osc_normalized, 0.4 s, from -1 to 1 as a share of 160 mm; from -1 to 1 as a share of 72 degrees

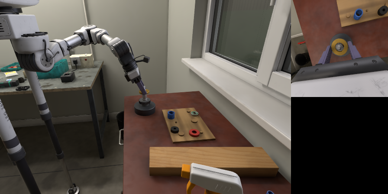R 695 -18 119, 43 -2 -90, -4 -100 0, 51. Base. Camera 616 -787 450, 10 90 -43, 99 -13 -3

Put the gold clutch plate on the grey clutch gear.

[0.004, 0.002, -0.189, 0.000, 0.000, 0.000, 0.25, 0.000, 0.000, 0.000]
